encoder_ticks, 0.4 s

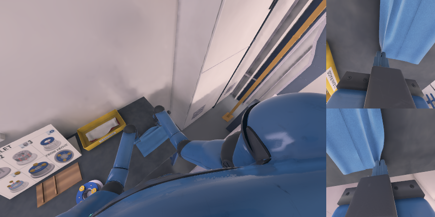R joints -5 15 70 1 -81 -103, 540 -172 28, 7 2 -100, 95 30 7, 2. L joints -25 10 77 -3 -84 -48, 473 41 29, 7 2 -100, -95 -29 -7, 3. Torso joints 839. Base. Camera 98 -29 905, 54 -22 -81, -38 -92 0
1991,2224,2843,2057,1121,880,2,1760,2167,2924,2019,1087,1505,3,839,0,0,2048

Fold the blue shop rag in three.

2007,2125,3007,2077,1139,862,0,1704,2095,3045,1953,1098,1563,0,840,0,0,2048
